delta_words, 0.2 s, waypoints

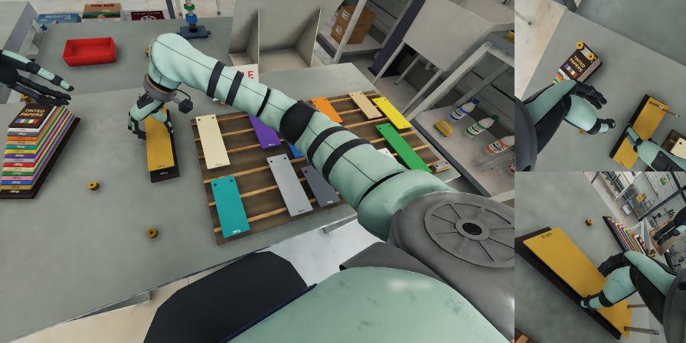R -230 392 331, 1 100 4, -94 2 -34, 53, tips 14 5 105, 17 71 105, 3 71 106. L -367 278 324, 71 69 14, 70 -72 -3, 30, tips 13 -18 104, 20 -60 106, 5 -61 105. Base. Head -26 49. Camera 426, 8 86 50, 100 -9 0

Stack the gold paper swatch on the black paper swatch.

R down 9 tipaway 0 close 15t500517499i500491500m500493499 L right 0 tipaway 0 open 1t500501500i500500500m500500500 B500500500
